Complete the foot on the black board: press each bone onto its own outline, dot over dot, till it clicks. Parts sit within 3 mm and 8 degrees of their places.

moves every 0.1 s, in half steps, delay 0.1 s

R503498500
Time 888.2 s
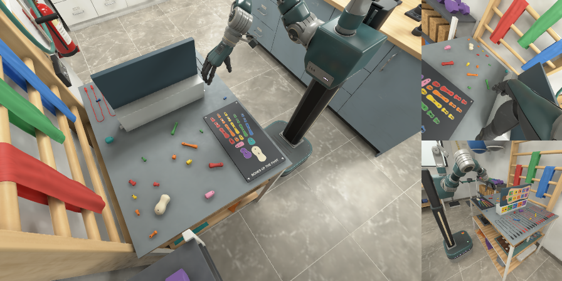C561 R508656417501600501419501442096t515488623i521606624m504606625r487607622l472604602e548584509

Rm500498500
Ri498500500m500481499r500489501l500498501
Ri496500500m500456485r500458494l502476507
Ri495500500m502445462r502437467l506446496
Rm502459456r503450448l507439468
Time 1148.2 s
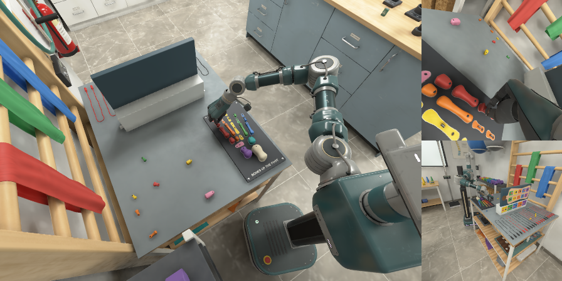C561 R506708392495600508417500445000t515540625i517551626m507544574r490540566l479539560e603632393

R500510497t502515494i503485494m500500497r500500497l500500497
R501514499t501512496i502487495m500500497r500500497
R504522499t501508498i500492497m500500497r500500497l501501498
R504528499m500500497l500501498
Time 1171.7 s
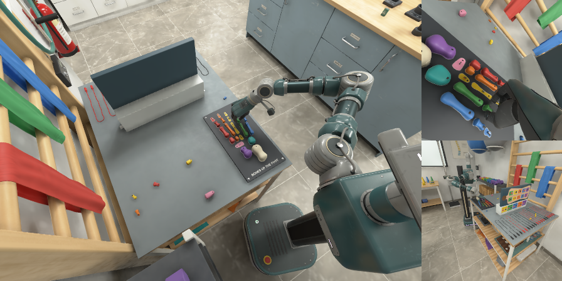C561 R533711397494599514408500461002t515534625i516558626m507544568r490542561l478540555e632639380

hold
Rt499506499
hold
Rt500505499i501496499
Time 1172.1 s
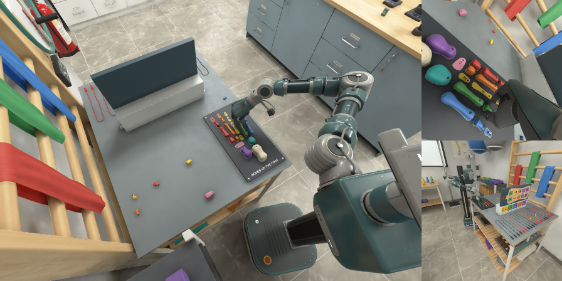C561 R533711397494599514408500461002t514534625i516557626m507544568r490542561l478540555e632639380

Rt500502500i500499500
Rt501500500i500501500
Rt501499500i500501500
Rt501498499i500502499
Rt500497500i499503500
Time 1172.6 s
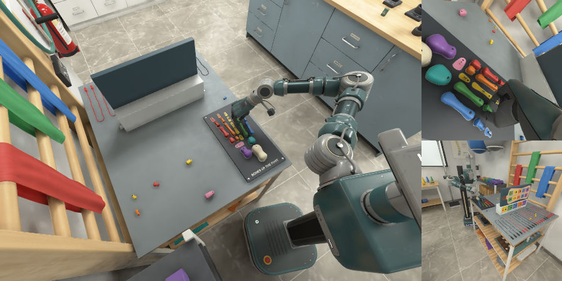C561 R533711397494599514408500461004t515532625i516559626m507544568r490542561l478540555e632639380

Rt500497500
Rt500497500
Ri500501500
R499492499
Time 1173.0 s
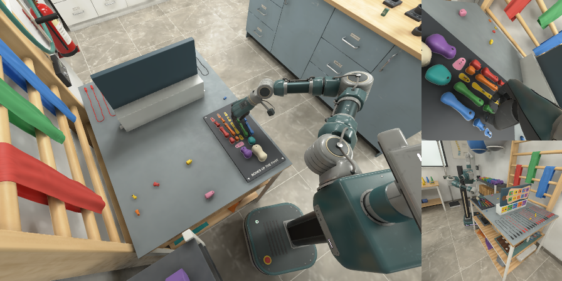C561 R533711397494599514408500461008t515530625i515561626m507544568r490542560l478540555e632639380

R499486499t500501500
R500482497t500502500i500501500m500500502r500500502l500500502
R500482497499500499500t500504500i500497500m499500506r500498506l501499505
R499490504486500494500t500506500i500495500
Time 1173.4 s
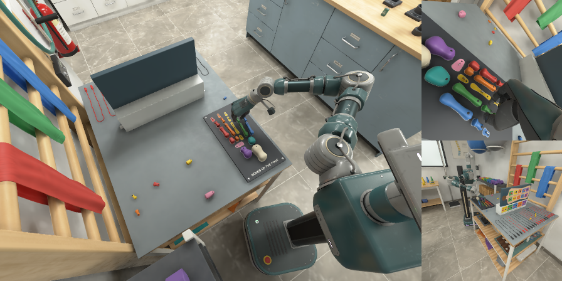C561 R533709397494599514408500461008t515529625i516562626m507544568r490542561l478540555e632638380

R496500510476500490500t500506500
R494504506480500491500t500506500i501494500
Rt500506500i501495500
R500500497t500505500i501494500
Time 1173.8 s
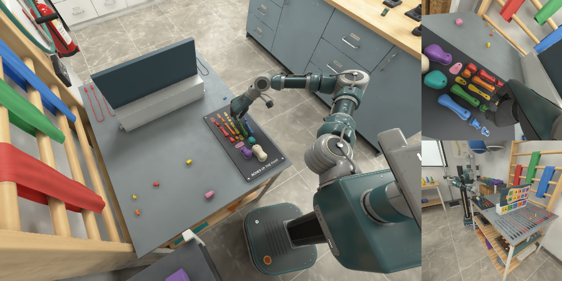C561 R532708398500600502408500461000t515536625i516557626m506544574r490540566l479539560e628639382

Rt500506500
R500506497t501505498i501494498r500501499
R499510499t501511496i502489496m501500498r500500497l500500498
R499516499t502515494i503484494m501500497l500500497e496514501
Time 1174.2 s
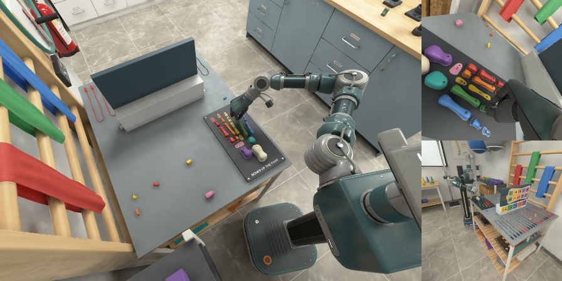C561 R532709398500600501408500461000t515541625i517551625m506544574r490540566l479539560e628640383

R500520497m500500497r500500497e497518500
R503526497m500500497r500500497l501500497e496512501
R503530497i495490495m500500497r500500497e496512501
Ri494492496m500500497r500500497l501501498e496510501
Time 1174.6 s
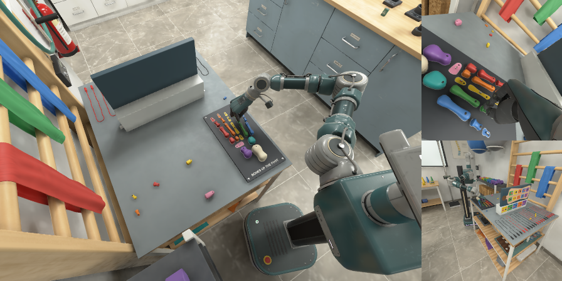C561 R532709398499600502408499462000t514542624i525546624m506544570r490540562l479539556e628641383

R501532501t504511496i495494497m500500497r500500497l500500498
R501530507t506508498i498497499m500500497r499501498l500501498
hold
R504526507m500500501r499502500l500501500
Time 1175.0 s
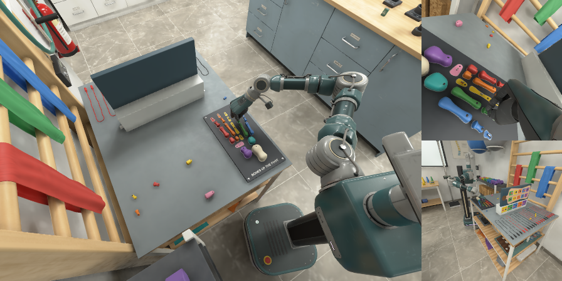C561 R532709396499600501408500461000t509540624i518546624m506544566r490540559l479540554e627641383

R503508506
R499484501501498499500r500501501l500500501
R477460486500494500500t506502499i499502500m500500502r500500502l500500502
R451440459501490501500t506493500i498511501m500499505r500500503l500500503
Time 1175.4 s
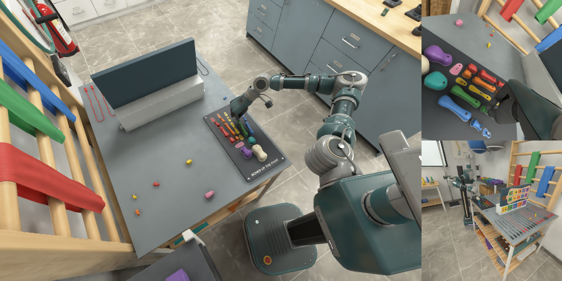C561 R532709397500600501408501461000t509542624i518547624m506544567r490542559l478541554e628640383

R425448433501488501500t506486501i498518501m500500506r500500504l500500503
R406464422500486500500t504487501i498517501m500500505
R397478419499486499500i499510500r500500502l500500502
R394486416500486500500r500500502e397500535
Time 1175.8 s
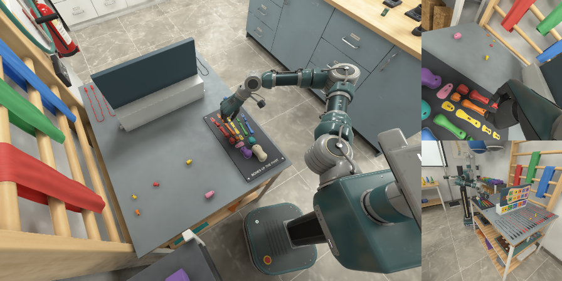C561 R518698386500600501412500453008t515530625i516563625m506544573r490541563l478540557e617636388

R396492414499484501500
R397494416499484501500r500499501l501499501
R397496419500486500500r500499501
R397498416499486501500
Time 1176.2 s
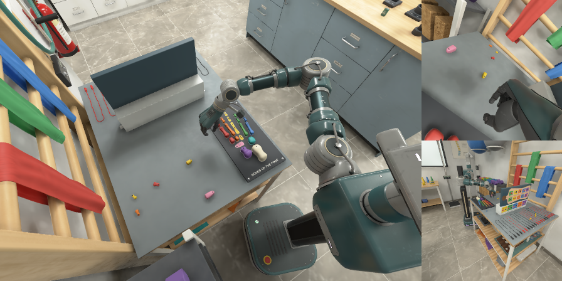C561 R495696368500600501418500443013t515527625i515566625m506544574r490541565l478540559e593635394

R397502416499486501500l500499501
R399502417500486503500
R399504417500486503500
R399504417499484501500
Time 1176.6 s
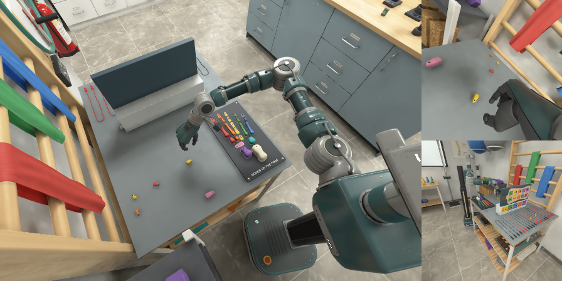C561 R473697350500600500424500435013t515527625i515566625m506544574r490540566l478539560e566634393

R402508417500484500500e379498451
R402510417501486501500e382498440
R400512419500486503500e387504429
R400516419499486501500
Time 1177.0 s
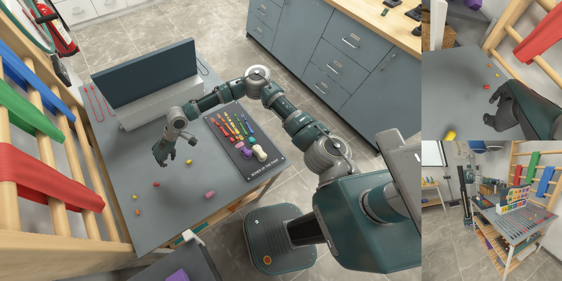C561 R450699332500600500432500426013t515527625i515566625m506544574r490540566l478539560e539633382

R403522419499486501500
R406526422499486501500
R416528432500488503500
R431526442500490503500
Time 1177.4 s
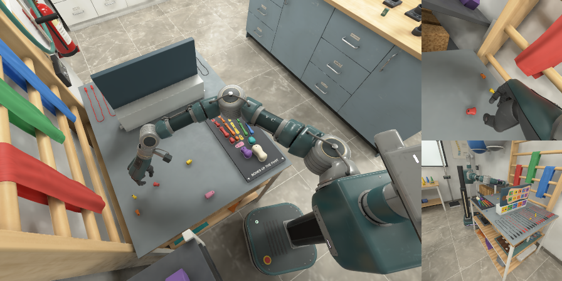C561 R428704315500600499441499419013t515527625i515566625m506544574r490540566l478539560e517638361

R449522457501492501500
R468518470501494501500
R485508484
hold
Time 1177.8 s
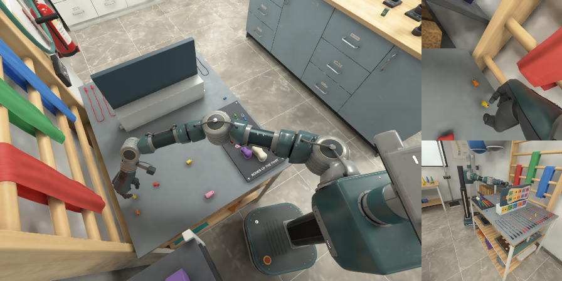C561 R416709304500600499446499416013t515527625i515566625m506544574r490540566l478539560e506645340

hold
R504498499500500500500
hold
hold
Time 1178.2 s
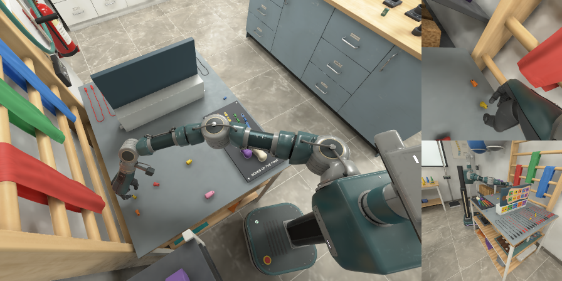C561 R415709304500600499446499416013t515527625i515566625m506544574r490540566l478539560e505645339

hold
hold
R506496500
R508496500
hold
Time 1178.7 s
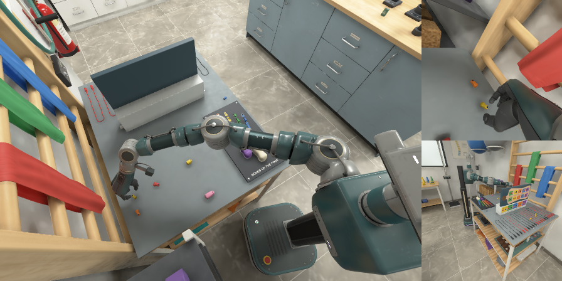C561 R415709304500600499447499416013t515527625i515566625m506544574r490540566l478539560e505645339

hold
hold
R506508483499502501500
R506518472500502503500e501506493
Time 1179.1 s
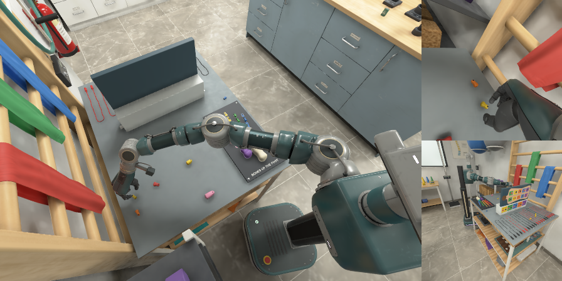C561 R416709304500600499446499416013t515527625i515566625m506544574r490540566l478539560e506645340

R506522477500502503500e494506489
R504518490e497510489
R504516499
R504512499
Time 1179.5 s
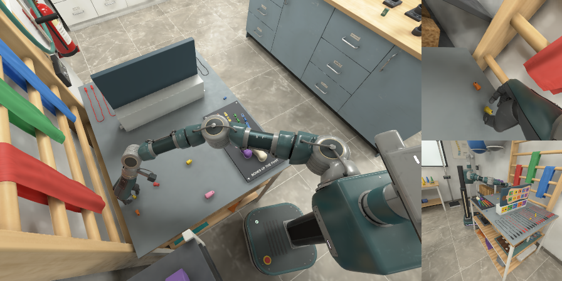C561 R416713300499600498445498416013t515527625i515566625m506544574r490540566l478539560e506646339

R504506499
hold
Rt501500500
hold
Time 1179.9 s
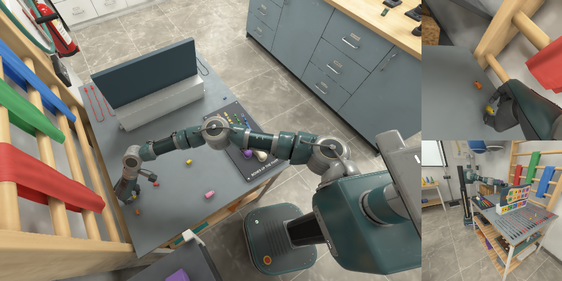C561 R416715300498600498445498416013t515527625i515566625m506544574r490540566l478539560e506647338

Rt501504500i500498500
R504502499t500505500i500496500
R507500499t500506500i500496500
R506500497t500506499i500496500
R504500499t500506499i500496500
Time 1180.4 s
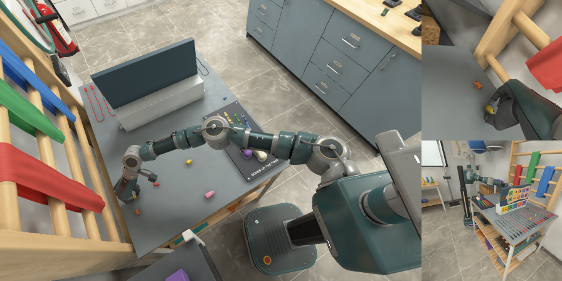C561 R416715301499600498445498416008t515530625i515563625m506544574r490540566l478539560e506647339

Rt500505500i500496500
Ri500495500
Rt500504500i500495500
Rt501503499i501496499l501500499
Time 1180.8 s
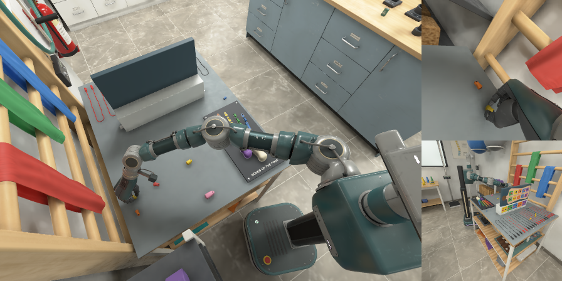C561 R416715300498600498445498416002t515534625i516559626m506544574r490540566l478539560e506647339

R504496499t501505498i501495498m500500497r500500497l501501497
R506480500
R508456503500502500500t501508498i501493498m500500497r500500497l501500497
R525438520500506500500m500500497r500500497l500500498
